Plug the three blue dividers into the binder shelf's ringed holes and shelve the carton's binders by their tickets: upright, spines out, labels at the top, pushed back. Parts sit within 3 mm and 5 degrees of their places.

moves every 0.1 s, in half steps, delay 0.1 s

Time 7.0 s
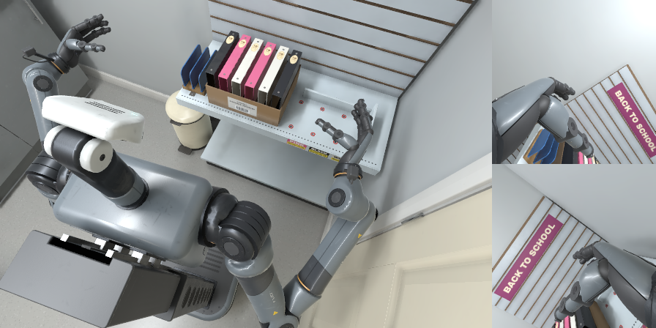C565 R558646352457493590590503544096t517487622i529606624m506607625r482607621e518700237 L390649427598492519519500402096t517513622i529394624m506393625r482393621e356710321

hold
R500506500 L500506500
R500518500e500518500 L500518500e500518500
R500534500e500536500 L500536500e500536500
R500548500e497546501 L500548500e501546498
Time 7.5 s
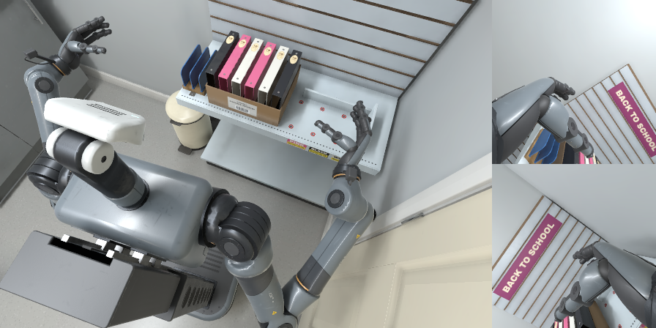C565 R558649352457493590590503544096t517487622i529606624m506607625r482607621e517702237 L390652427598492519519499402096t517513622i529394624m506393625r482393621e357711321

R500552500e493546501 L500550500e502544496
R500548500e496544500 L500548500e501544498
R500542500e500542500 L500542500e500542500
R500536500e506540501 L500536500e498540504
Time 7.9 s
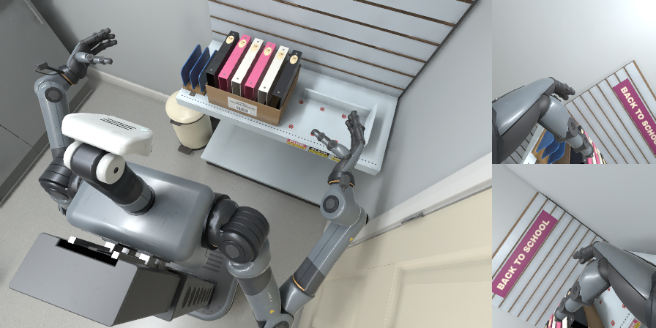C565 R558659352457493590590503544096t517487622i529606624m506607625r482607621e516712238 L390663427598492519519500402096t517513622i529394624m506393625r482393621e357721320

R500524500e512532499 L500522500e496534507
R500508500
hold
hold
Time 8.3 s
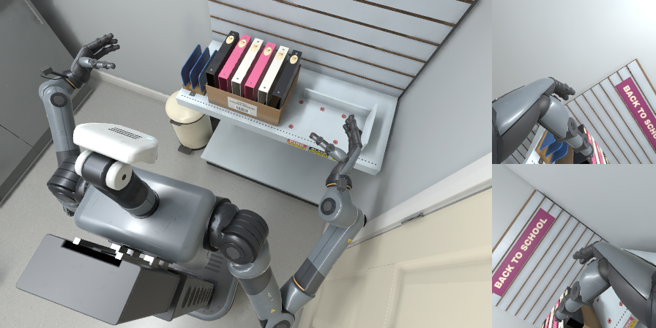C565 R558663352457493590590503544096t517487622i529606624m506607625r482607621e518718237 L390666427598492519519500402096t517513622i529394624m506393625r482393621e356728321

hold
hold
R501520498496500503500 L500500500t500496501i500504501m500505500r500505500
R502544496490502506500 L500498500t500490502i499510501m500511500r501511500
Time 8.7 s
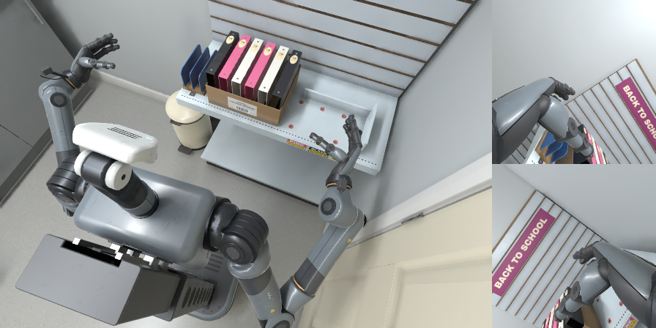C565 R558664352457493590590503544096t517487622i529606624m506607625r482607621e518718237 L390667427598492519519500402096t517513622i529394624m506393625r482393621e357728321

R505572494482502509500 Lt500490501i499511501m500512500r501512500
R504594491478502513500 L500498500t500489501i499512500m500512500r501512500
R505604487475502514500 Lt500489500i499511500m500512500r501512500
R502606483475502514500 Lt500489500i499512500m500512500r501512500
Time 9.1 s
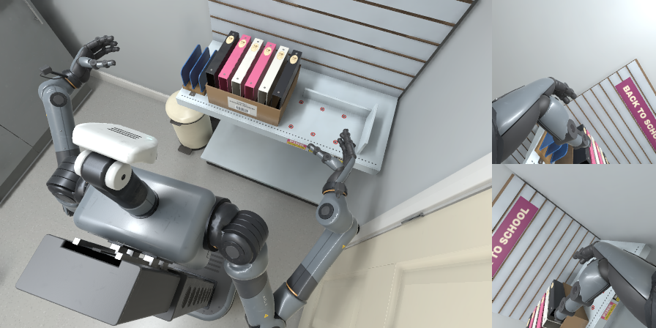C565 R559681350458502591590516541096t517487622i529606624m506607625r482607621e511717234 L390666427598492519519500402076t517500624i528408625m506408625r483408621e356728321

R499608479476502517500 Lt500489500i499512500m500512500r501512500
R496608476476502517500 Lt500489500i499512500m500512500r501512500
R495606475477502515500 Lt500490500i499512500m500512500r501512500
R494606472478502516500 Lt500490500i499512500m500512500r501512500
